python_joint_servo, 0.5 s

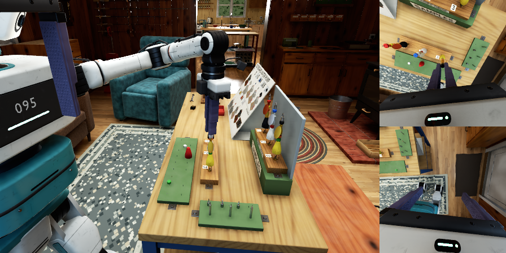R joints 154 32 -115 91 142 -104 53, 359 -169 1199, 0 0 -100, 0 -100 0, 128. L joints 102 56 -85 93 98 -104 77, 476 319 984, 0 0 -100, 62 -78 0, 12. Torso joints 304. Base. Camera 606 -350 1318, -26 86 -43, 96 29 0
right.servo_j([2.693, 0.563, -2.006, 1.583, 2.480, -1.815, 0.924])
right.gripper.move(0.128)
left.servo_j([1.777, 0.973, -1.492, 1.630, 1.706, -1.810, 1.350])
left.gripper.move(0.012)
torso.move(0.304)
base.move(0.000, 0.000, 0.000)

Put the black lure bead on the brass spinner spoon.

left.servo_j([1.743, 0.984, -1.500, 1.648, 1.687, -1.777, 1.352])
left.gripper.move(0.026)
